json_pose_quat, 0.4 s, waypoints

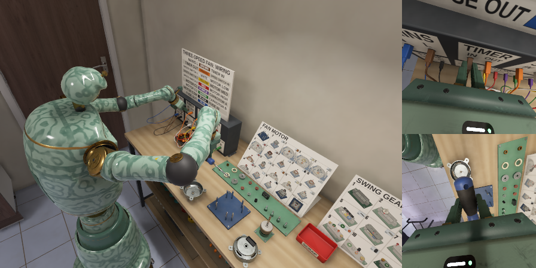R 448 -340 262, -1 1 -100, 100 0 -1, 33. L 711 185 159, 65 -2 -76, -2 -100 1, 11. Base. Camera -36 -871 932, 52 61 -60, 78 -62 4
{"right": {"position": [0.448, -0.340, 0.262], "rotation": [0.004, -0.708, -0.706, 0.000], "gripper": 0.033}, "left": {"position": [0.711, 0.185, 0.159], "rotation": [0.008, 0.939, -0.005, 0.345], "gripper": 0.011}, "base": [0.000, 0.000, 0.000]}

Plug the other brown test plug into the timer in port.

{"right": {"position": [0.447, -0.310, 0.257], "rotation": [0.004, -0.708, -0.707, 0.001], "gripper": 0.001}, "left": {"position": [0.712, 0.185, 0.160], "rotation": [0.010, 0.936, -0.004, 0.353], "gripper": 0.022}, "base": [0.000, -0.001, 0.001]}
